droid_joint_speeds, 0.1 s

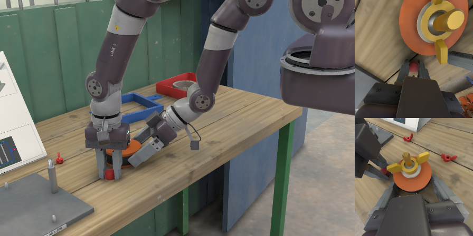R joints -35 58 61 43 0 -33 0, 510 123 821, 63 44 -64, 57 -82 0, 93. L joints 5 60 36 59 -1 25 -71, 507 230 815, 2 1 -100, -92 -39 -2, 26. Torso joints 812. Base. Camera -71 905 1312, 46 -80 -38, -87 -50 -1

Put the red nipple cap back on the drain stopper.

[0.01, 0.06, -0.04, -0.04, -0.01, 0.01, 0.00, 0.16, 0.01, -0.11, 0.01, 0.08, 0.00, 0.02, -0.01, 0.99, 0.000, 0.000, 0.000, 0.00]
